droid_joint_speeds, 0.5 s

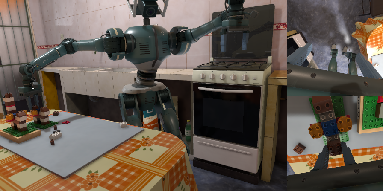R joints 86 140 -111 84 -85 67 84, -43 -687 111, 0 -1 -100, 63 -78 0, 30. L joints 116 37 -101 81 -71 98 -137, 515 215 372, 0 0 -100, 0 -100 0, 110. Torso joints 390. Base. Camera 1267 -522 411, -91 35 -23, 37 93 -6

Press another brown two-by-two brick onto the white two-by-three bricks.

[-0.06, 0.03, 0.08, 0.05, 0.02, 0.03, 0.01, 0.59, 0.00, 0.01, 0.00, 0.01, 0.00, 0.00, -0.01, 0.00, 0.001, 0.000, 0.000, 0.000]
